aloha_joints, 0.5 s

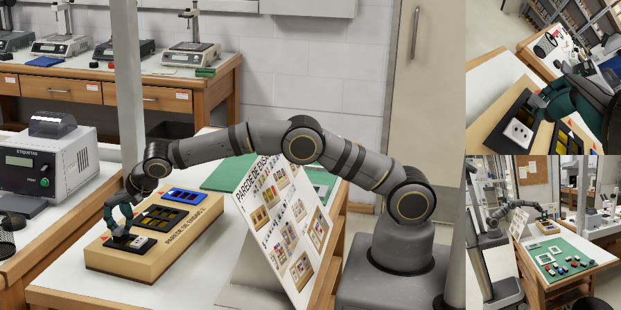R joints -16 54 -2 52 -18 40 32, 688 145 91, 1 0 -100, 99 -11 1, 19, tips 12 23 104, 17 54 105, 3 55 105. Torso joints 586. Base. Camera 27 1261 793, 30 -88 -38, -95 -32 0
[-0.283, 0.948, -0.032, 0.906, -0.311, 0.698, 0.557, 0.23, 0.012, 0.023, 0.104, 0.017, 0.054, 0.105, 0.003, 0.055, 0.105, 0.586, 0.000, 0.000, 0.000]

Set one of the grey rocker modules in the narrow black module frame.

[-0.286, 0.954, -0.037, 0.920, -0.313, 0.677, 0.566, 0.05, 0.014, 0.034, 0.101, 0.017, 0.047, 0.103, 0.003, 0.052, 0.104, 0.586, 0.000, 0.000, 0.000]
